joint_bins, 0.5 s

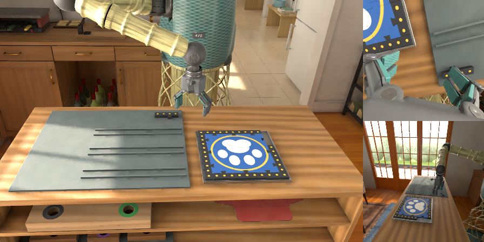R joints 106 31 64 122 -88 -68 -68, 576 -20 82, 0 0 -100, -42 -91 -1, 109. Torso joints 682. Base. Camera 1680 -42 725, -85 -2 -53, -3 100 2

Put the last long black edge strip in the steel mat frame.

133 162 115 157 113 130 57 247 128 128 128 128
